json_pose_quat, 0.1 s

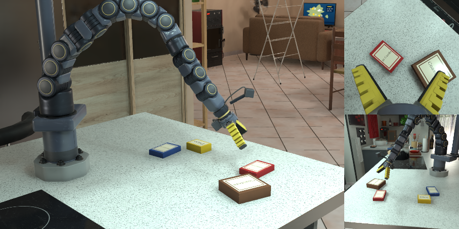R 544 -55 1014, 61 -6 -79, -10 -99 0, 88. Camera 422 -1361 1455, -6 96 -27, 100 5 -3
{"arm": {"position": [0.544, -0.055, 1.014], "rotation": [0.014, 0.946, -0.049, 0.321], "gripper": 0.088}}

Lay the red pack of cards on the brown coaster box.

{"arm": {"position": [0.550, -0.048, 1.004], "rotation": [-0.010, 0.945, 0.030, 0.324]}}
